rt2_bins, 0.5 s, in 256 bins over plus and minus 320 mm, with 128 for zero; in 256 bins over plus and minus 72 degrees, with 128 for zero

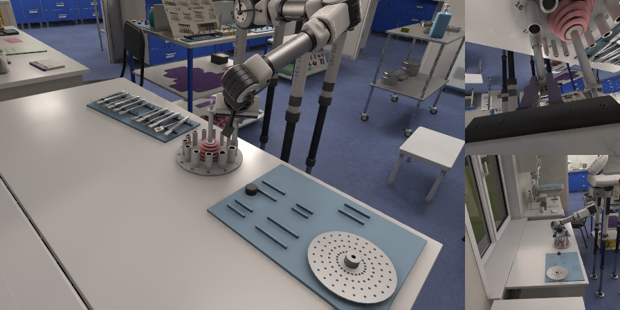R 520 210 137, -52 -46 -72, 67 -75 -1, 17. Base. Camera 1139 751 529, -64 -56 -53, -69 72 7

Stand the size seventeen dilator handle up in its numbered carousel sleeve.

0 128 128 128 128 128 128 182 128 128 128
